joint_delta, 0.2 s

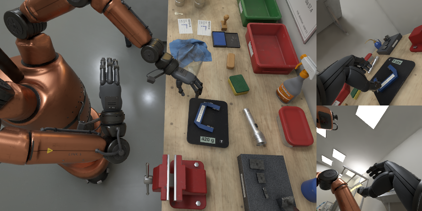R joints 40 38 29 99 -103 -103 67, 431 -149 382, -21 98 1, 21 4 98, 45, tips 13 11 104, 18 68 105, 3 68 105, -10 68 102. L joints -16 58 -1 74 -3 -5 -10, 690 -68 147, 30 -26 -92, -87 32 -38, 45, tips 13 -11 105, 18 -68 105, 4 -68 105, -10 -68 102. Torso joints 177. Camera 590 -508 822, -2 50 -87, 100 4 0

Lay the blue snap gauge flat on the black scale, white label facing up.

R500500500500500500500501t500500500i500500500m500499500r500500500 L501502501499499499500501t500500500i500500500r500500500
